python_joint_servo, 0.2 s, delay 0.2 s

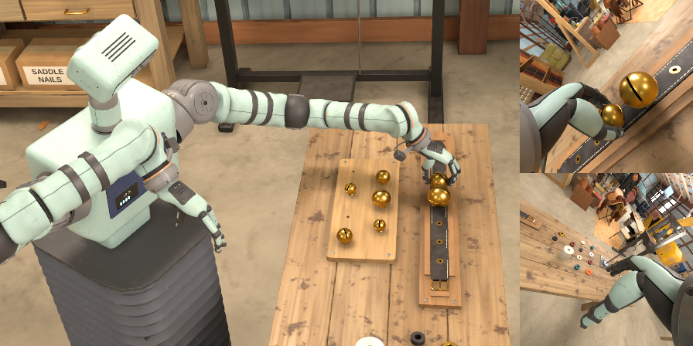R joints 125 75 -74 122 -121 106 -138, 437 -142 1179, 0 0 -100, 100 0 0, 81, tips 13 -10 103, 18 89 104, 3 90 105. L joints 28 58 2 76 63 -79 47, 553 568 848, 0 0 -100, -88 -47 0, 41, tips 13 -11 105, 18 -65 105, 3 -65 105. Torso joints 214. Base. Camera 1243 -840 2123, -53 58 -61, 79 61 -11
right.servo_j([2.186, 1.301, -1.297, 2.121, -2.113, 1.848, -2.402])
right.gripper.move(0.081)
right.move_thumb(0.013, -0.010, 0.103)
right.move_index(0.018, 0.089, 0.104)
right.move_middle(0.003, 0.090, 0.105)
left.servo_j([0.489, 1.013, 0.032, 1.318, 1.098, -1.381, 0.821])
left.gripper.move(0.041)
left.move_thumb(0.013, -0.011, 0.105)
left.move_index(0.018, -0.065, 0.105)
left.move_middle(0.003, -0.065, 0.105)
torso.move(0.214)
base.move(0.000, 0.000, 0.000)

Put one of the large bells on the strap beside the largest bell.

left.servo_j([0.488, 1.012, 0.032, 1.317, 1.097, -1.378, 0.819])
left.gripper.move(0.044)
left.move_thumb(0.013, -0.010, 0.105)
left.move_index(0.018, -0.067, 0.105)
left.move_middle(0.003, -0.067, 0.106)
